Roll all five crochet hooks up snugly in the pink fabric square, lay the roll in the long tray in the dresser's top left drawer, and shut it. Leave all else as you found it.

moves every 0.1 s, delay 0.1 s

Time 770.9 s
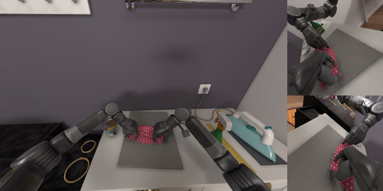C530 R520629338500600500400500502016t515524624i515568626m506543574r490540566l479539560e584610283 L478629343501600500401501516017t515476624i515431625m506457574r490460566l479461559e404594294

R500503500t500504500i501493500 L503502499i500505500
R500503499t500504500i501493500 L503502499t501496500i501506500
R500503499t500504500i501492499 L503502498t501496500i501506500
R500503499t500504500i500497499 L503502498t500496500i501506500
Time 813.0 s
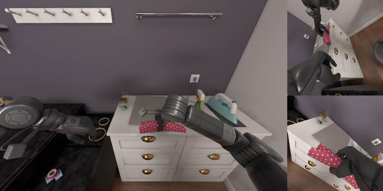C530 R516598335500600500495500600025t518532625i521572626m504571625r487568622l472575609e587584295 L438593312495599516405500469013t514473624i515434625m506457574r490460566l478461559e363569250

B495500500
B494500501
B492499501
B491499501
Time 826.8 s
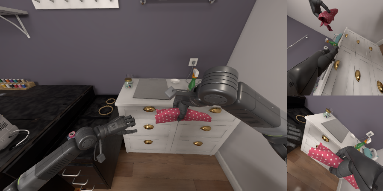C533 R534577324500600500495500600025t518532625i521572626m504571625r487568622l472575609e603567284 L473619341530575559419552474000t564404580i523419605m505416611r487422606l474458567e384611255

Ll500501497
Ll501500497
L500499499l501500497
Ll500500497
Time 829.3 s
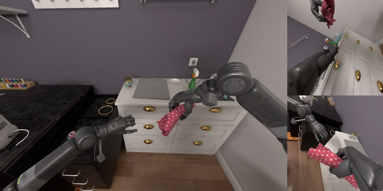C533 R534577323500600500427500569025t518532625i521572626m504571625r487568622l472575609e611570277 L473619341530575559419552474000t564404580i523419605m505416611r487422606l476463554e384611255

hold
hold
hold
R499499498
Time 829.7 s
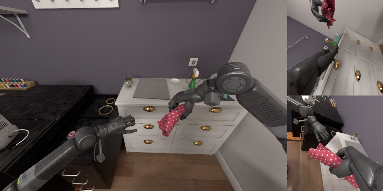C533 R534577323500600500426500567025t518532625i521572626m504571625r487568622l472575609e611570277 L473619341530575559419552474000t564404580i523419605m505416611r487422606l476463554e384611255

hold
hold
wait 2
R500499499 Lt503503502i500499502m500501500
Lt512524516i498494512m500511497r500506498
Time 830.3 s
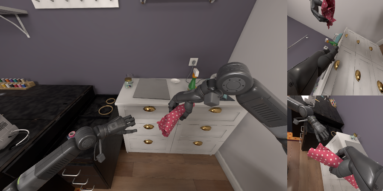C533 R534577323500600500426500567025t518532625i521572626m504571625r487568622l472575609e610570277 L473619341530575559419552474000t564404580i523419605m505416611r487422606l476463554e384611255

Lt505555534i495483518m500527488r500517493l501500501
Lt475581541i494477513m501533475r502531478l502499503
Lt444578528i494485505m501526469r503530469l503499504
Lt448553510i497497501r503518474l502499504
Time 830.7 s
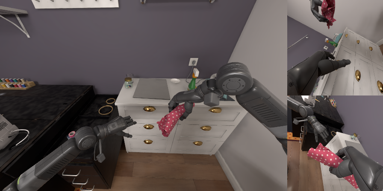C533 R534577323500600500426500567025t518532625i521572626m504571625r487568622l472575609e610570277 L473619341530575559419552474034t560471621i518396624m505448592r488448590l477462556e384611255

Lt471522500i499500500r501506486l501499503
Lt489512497m500502496r500501494
Lr500501495
Lt497505498
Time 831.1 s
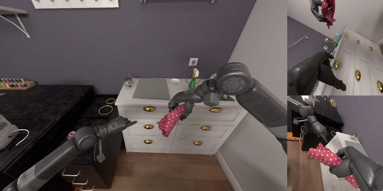C533 R534577323500600500426500567025t518532625i521572626m504571625r487568622l472575609e610570277 L473619341530575559419552474069t517509624i516395624m506456575r490459569l479461560e384611255

hold
hold
hold
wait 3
R493502502500505500500 L494495492498501502500t500490502i500511502
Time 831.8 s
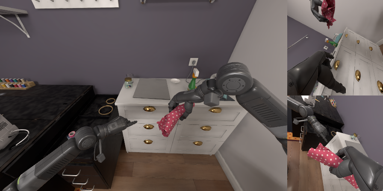C533 R534577323500600500426500567025t518532625i521572626m504571625r487568622l472575609e610570277 L473619341530575559419552474072t515513623i516395624m506457575r490460566l479461560e384611255

R485506505501510500500 L487492485495501505500t500484502i500516502
R478509507501514500500 L481489480492502508500t500484501i500516501
R476510508500516500500 L479488477491502509500t500488500i500512500
R476510508500516500500 L477487476490502509500t500489500i500511500
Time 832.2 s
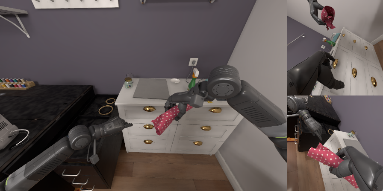C533 R529580325500600500435500576025t518532625i521572626m504571625r487568622l472575609e607571280 L468617336525581553415545472050t515498625i516410626m506457575r490460566l479461560e379605254

R476511508501516500500 L477486475489502510500t500487500i500512500
R476511508501516500500 L478486474489503510500t500487500i500512500
R476511508500516500500 L477487474490503510500t500490500i500507500
R476511508500517500500 L477487474490502510500t500493500i500505500
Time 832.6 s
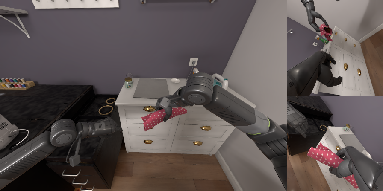C533 R518585329500600500456500590025t518532625i521572626m504571625r487568622l472575609e597572287 L458612325515591539409528470028t515483625i516425626m506457575r490460566l479461560e371593252

R477511508501517500500 L478487475490502510500t500500499i500504499
R477511508501516500500 L479488476490502509500t500495499i500510498m500500498r500500498l500499498
R478510508500515500500 L481489478491502508500t500501500i499500500m501500500r500500499l500499500
R481508506500513500500 L485491482492502507500t500496500i500502500m500500499l500500499
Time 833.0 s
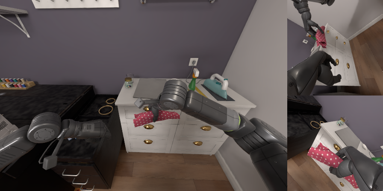C533 R508590333500600501479499598025t518532625i521572626m504571625r487568622l472575609e585572294 L447607314502597525405510470018t515477624i516432625m506457574r490460566l479461559e366582248

R487505504501509500500 L490493487494501505500t500500501i500497501m500500501r500500501l500500501
R495502501501505500500 L496496493497501503500t500497500i500503500
R500500500 Lt500501500i500499500
hold
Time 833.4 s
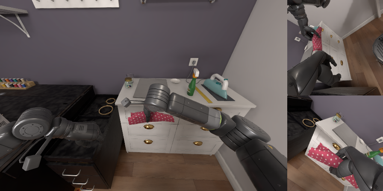C533 R502593336500600501493499600025t518532625i521572626m504571625r487568622l472575609e577573297 L442605308495598517404500471016t515475624i516432625m506457574r490460566l478461559e365578247

Lt500501500
Li499499500
hold
hold
L501500499
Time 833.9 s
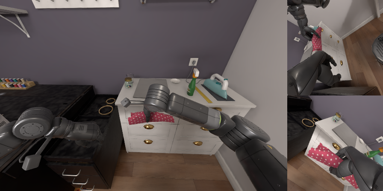C533 R502593336500600501494499600025t518532625i521572626m504571625r487568622l472575609e577573297 L442605308495598517404500472017t515476624i515431625m506457574r490460566l478460560e365578247

hold
hold
hold
R501496499 L501496499
R501490498e496499497 L501490499e501496499
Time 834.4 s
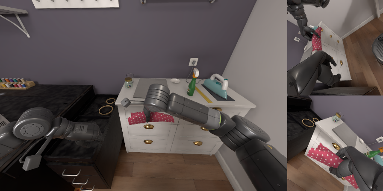C533 R502593336500600501493499600025t518532625i521572626m504571625r487568622l472575609e577573297 L442605308495598517404500472017t515476624i515431625m506457574r490460566l478460560e365578247

R500482498e493496494 L501483499501500500500e502490498
R500476498e492491492 L501477498e503485498
R501473498e492489493 L501473498e504483500
R501472499e492486493 L501472499e504482501
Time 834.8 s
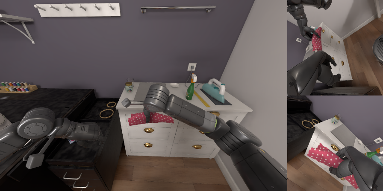C531 R502593340500600501493499600025t518532625i521572626m504571625r487568622l472575609e574579300 L442605312495598518404501472017t515476624i515431625m506457574r490460566l478460560e366582251

R501476500e494485493 L501476500e503482499
R501478500e495485493 L501478499e503482498
R501479499e495485493 L501478499e502481499
R501479499e496485494 L501478500e502481498
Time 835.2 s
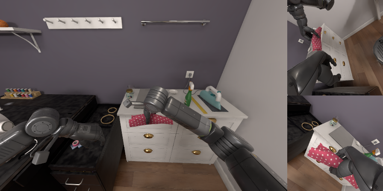C529 R502594345500600501493499600025t518532625i521572626m504571625r487568622l472575609e572583302 L443606317495598517404500472017t515476624i515431625m506457574r490460566l478460560e368585256

R501480499e496486494 L501480499e502482498
R501480499e495487494 L501480499e502482498
R501480499e493488494 L501479500e502481499
R501483500e493491494 L501483500e502482498
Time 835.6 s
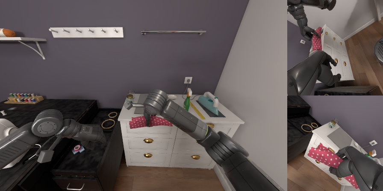C527 R502596349500600501493499600025t518532625i521572626m504571625r487568622l472575609e570587303 L443607321495598518404500472017t515476624i515431625m506457574r490460566l478460560e369588260

R501490500e493497494 L501490499499500500500e501487497
Re494503496 Le501495498
hold
hold
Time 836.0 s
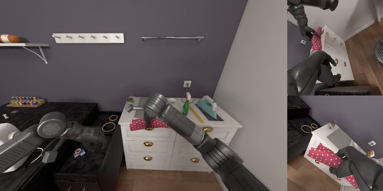C527 R502599351500600501493499600025t518532625i521572626m504571625r487568622l472575609e567592303 L443610323495599516404500472017t515476624i515431625m506457574r490460566l478460560e370588261

R501497499500500501500
hold
hold
hold
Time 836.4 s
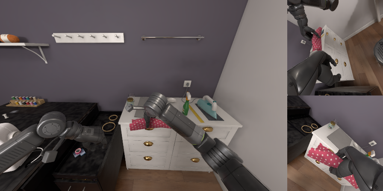C527 R502598351500600500493500600025t518532625i521572626m504571625r487568622l472575609e567592302 L443610323495599517404500472017t515476624i515431625m506457574r490460566l478460560e370588261

hold
hold
hold
B502500500
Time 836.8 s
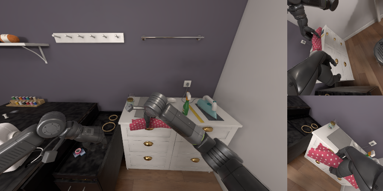C527 R502598351500600500493500600025t518532625i521572626m504571625r487568622l472575609e567592302 L443610323495599517404500472017t515476624i515431625m506457574r490460566l478460560e370588261

B503500500
B505501499
B506501499
B507501499
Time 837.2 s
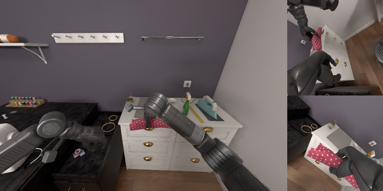C527 R502598351500600501493499600025t518532625i521572626m504571625r487568622l472575609e567592302 L443610323495598517404500472017t515476624i515431625m506457574r490460566l478460560e369588261

B508501500
B509501500
B509501499
B510501499
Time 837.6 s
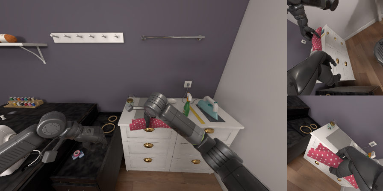C527 R502598351500600500493500600025t518532625i521572626m504571625r487568622l472575609e567592302 L443610323495598517404500472017t515476624i515431625m506457574r490460566l478460560e370588260

B510501499
R501498499 B510501499
B510501499
B510501499
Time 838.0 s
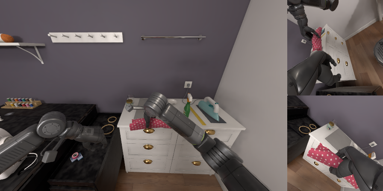C527 R502598351500600500493500600025t518532625i521572626m504571625r487568622l472575609e567592302 L443610323495599517404500472017t515476624i515431625m506457574r490460566l478460560e370588260

B510501499
B509501499
B508501499
B506501499
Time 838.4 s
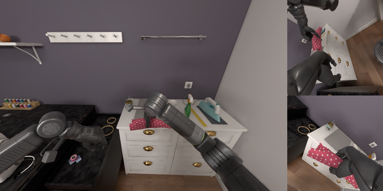C527 R502598351500600500493500600025t518532625i521572626m504571625r487568622l472575609e567592302 L443610323495599517404500472017t515476624i515431625m506457574r490460566l478460560e370588260

B505500500
B504500500
B503500500
hold
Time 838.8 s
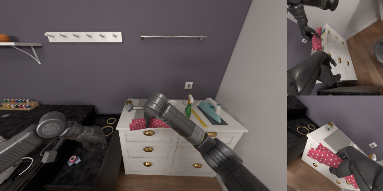C527 R502598351500600500493499600025t518532625i521572626m504571625r487568622l472575609e567592302 L443610323495598517404500472017t515476624i515431625m506457574r490460566l478460560e370588260

B501500500
B502501500
B503501500
B504500499
